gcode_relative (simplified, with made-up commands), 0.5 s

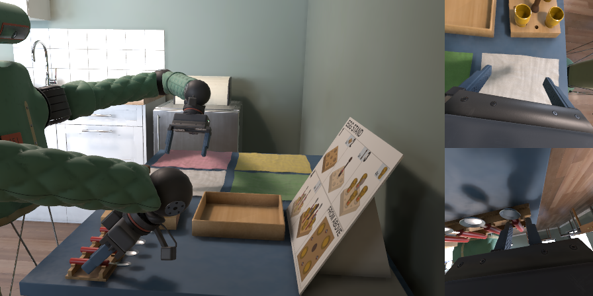R 583 -381 26, -70 -8 -71, 11 -99 0, 28. L 592 181 119, -2 -57 -82, -100 4 0, 109. Base. Camera 975 -1058 419, -20 95 -22, 98 21 2

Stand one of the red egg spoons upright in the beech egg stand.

T1 G91 G1 X0.0 Y0.1 Z0.0 A-0.5 B-0.1 C0.0 S16.5
